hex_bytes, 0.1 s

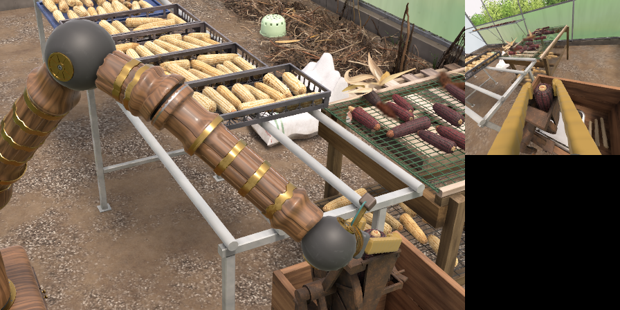R 310 875 1141, 45 51 74, 82 10 -56, 59. Camera 1923, 0 51 86, 100 0 0

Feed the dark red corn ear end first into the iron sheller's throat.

80080080080080080083B
